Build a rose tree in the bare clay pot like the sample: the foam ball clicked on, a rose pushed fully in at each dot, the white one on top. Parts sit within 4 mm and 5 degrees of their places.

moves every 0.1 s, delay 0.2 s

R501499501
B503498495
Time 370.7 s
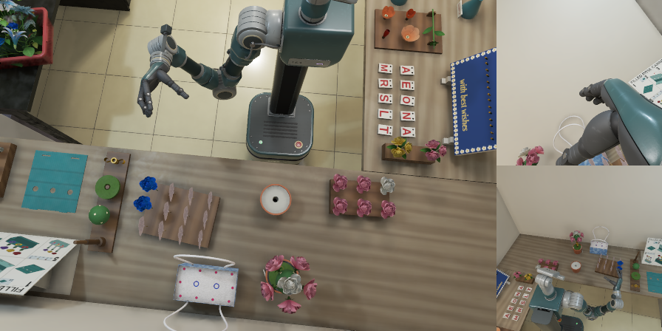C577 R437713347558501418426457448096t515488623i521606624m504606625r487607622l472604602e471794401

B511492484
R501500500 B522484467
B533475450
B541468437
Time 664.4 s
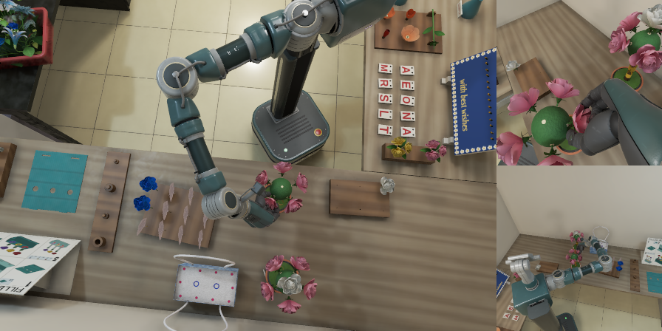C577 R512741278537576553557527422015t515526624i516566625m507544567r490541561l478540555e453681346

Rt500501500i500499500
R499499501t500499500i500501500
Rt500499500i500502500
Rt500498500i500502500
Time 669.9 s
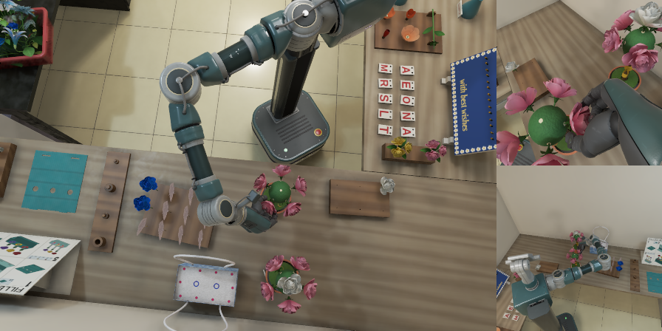C577 R510742275538575554557527422021t515522624i515572625m506544568r490541561l478540555e454682344

R499498500
Rt501504500i500495499
hold
R501499502r499500499
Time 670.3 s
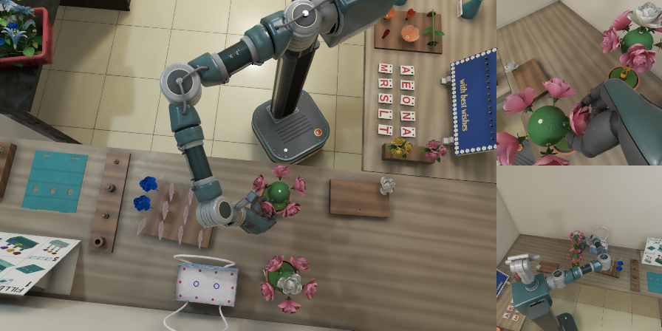C577 R510741274538575554557527422021t515522624i516571625m506544568r491542560l479540555e455682343

hold
Ri500497500
Rt500502500i500498500m500500501r500500501l500500501
Rt500501500i500499500
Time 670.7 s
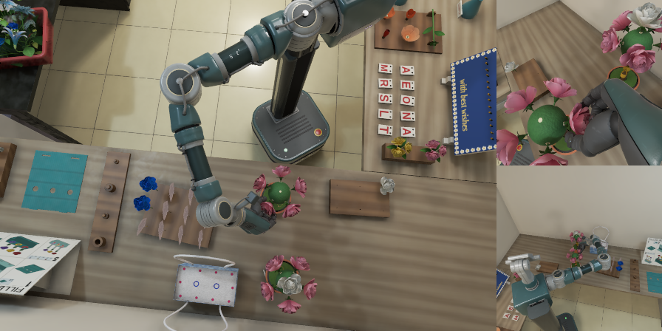C577 R510741274538575554557527422020t516522625i515571625m506544568r490541560l479540555e455682343

Rt500499500i500500499m500500499r500500499l501500500
Rt500499500i500501500m500500499r500500499l500500499
Rt500498500i500502500
Rt500497500i500502500
Rt500496500i500504500
Rt500491500i500509500m500500503r500500502l501499502
Rt500490500i500511500m500500505r500498503l501499504
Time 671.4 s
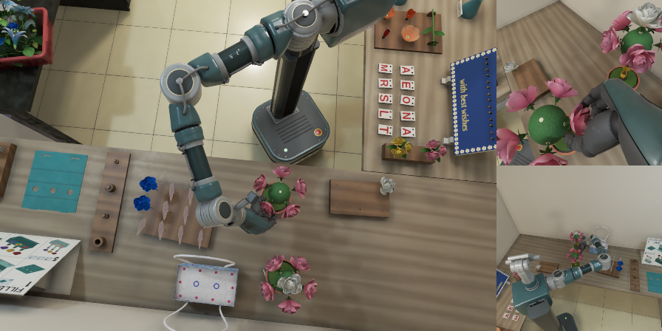C577 R510741274538575554557527422024t515519625i515573625m506544567r490541560l478540554e455682343

Rm500500505r500498503
Rm500500504r500499503
Rl500500502
hold
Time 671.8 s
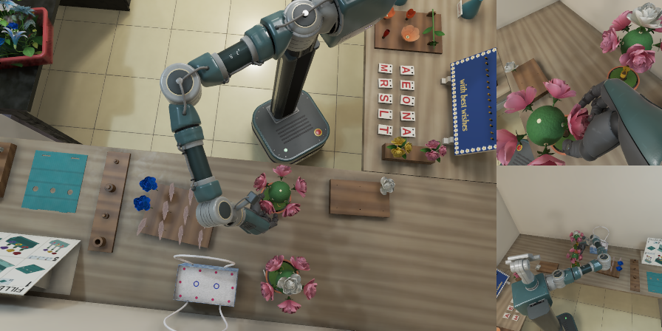C577 R510741274538575554557527422040t515509625i515585625m506543573r490539564l479539558e455682343

R501499503r500501502
hold
hold
hold
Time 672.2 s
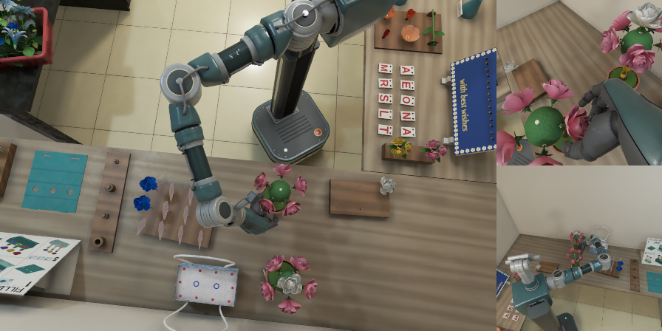C577 R510741274538575554557527422041t515508625i515585625m506543574r490540565l479539559e454682344

hold
R500499502
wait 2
R500499501
hold
R499498500
R498498499
R497497498
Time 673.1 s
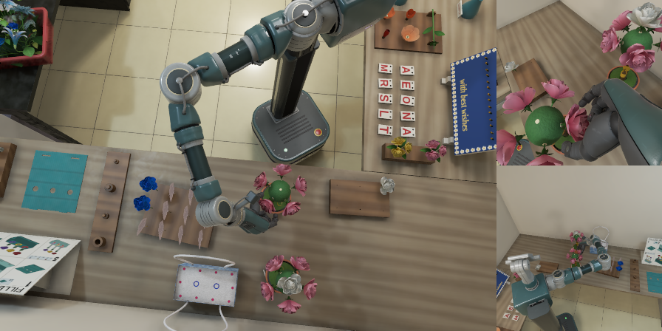C577 R509741274538575554557527422041t515508625i515585625m506543574r490540566l479539560e454682344

R497497497
R494495494
R490494490
R487493487
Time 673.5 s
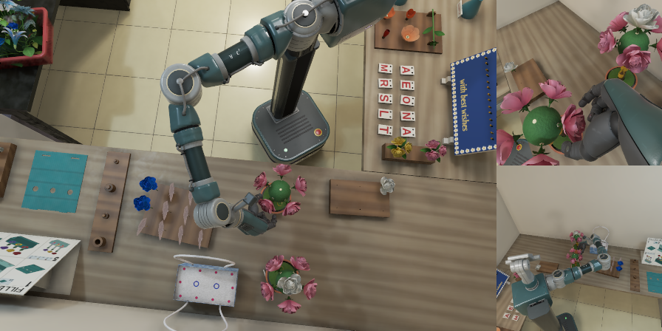C577 R508740273538575554557527422041t515508625i515585625m506543574r490540566l479539560e455682342

R488493488
R492494492
hold
hold
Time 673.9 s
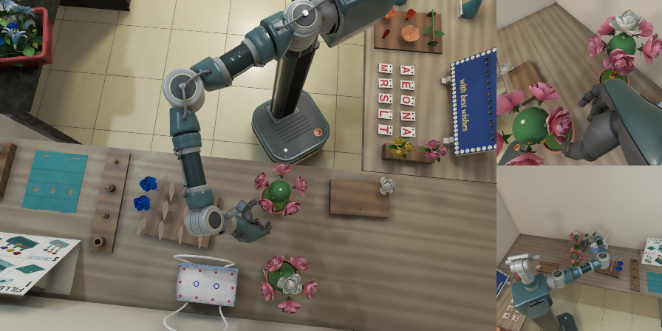C577 R503738267538575554557527422041t515508625i515585625m506543574r490540566l479539560e457682339

hold
hold
R500499502
R500494502e502494498
R501485502e502486498
